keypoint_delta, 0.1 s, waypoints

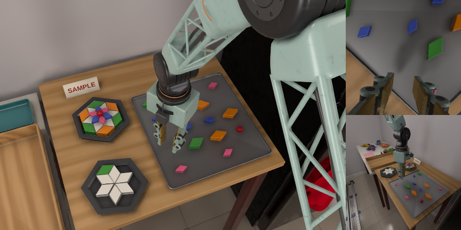R 25 951 594, -1 100 -1, 85 1 -52, 40. Camera 1026, 3 81 59, 100 -4 0

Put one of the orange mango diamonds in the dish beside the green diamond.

R576500531505501503502500498
